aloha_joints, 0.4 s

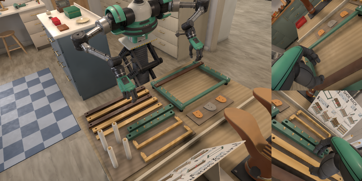R joints 74 78 -73 98 69 -50 26, 553 -408 141, 1 1 -100, 100 -1 1, 37, tips 15 21 124, 24 72 126, 6 72 125, -10 40 66, -21 39 60. L joints 92 55 -93 122 48 -73 75, 490 137 151, -1 -1 -100, -100 0 1, 36, tips 15 -22 124, 24 -72 125, 7 -72 126, -10 -40 66, -21 -40 59. Torso joints 247. Base. Camera 1254 -722 839, -68 34 -65, 52 85 -11
[1.601, 0.963, -1.625, 2.137, 0.844, -1.269, 1.302, 0.37, 0.015, -0.022, 0.124, 0.024, -0.072, 0.125, 0.007, -0.072, 0.126, -0.010, -0.040, 0.066, -0.021, -0.040, 0.059, 1.288, 1.365, -1.280, 1.704, 1.212, -0.869, 0.452, 0.38, 0.015, 0.021, 0.124, 0.024, 0.072, 0.126, 0.006, 0.072, 0.125, -0.010, 0.040, 0.066, -0.021, 0.039, 0.060, 0.247, 0.000, 0.000, 0.000]

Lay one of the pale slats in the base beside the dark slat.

[1.593, 0.917, -1.624, 2.110, 0.835, -1.280, 1.318, 0.37, 0.015, -0.022, 0.124, 0.024, -0.072, 0.125, 0.007, -0.073, 0.126, -0.010, -0.040, 0.066, -0.021, -0.039, 0.059, 1.280, 1.361, -1.282, 1.696, 1.209, -0.860, 0.451, 0.38, 0.015, 0.021, 0.124, 0.024, 0.073, 0.126, 0.006, 0.072, 0.125, -0.010, 0.040, 0.066, -0.021, 0.039, 0.060, 0.247, 0.000, 0.000, 0.000]
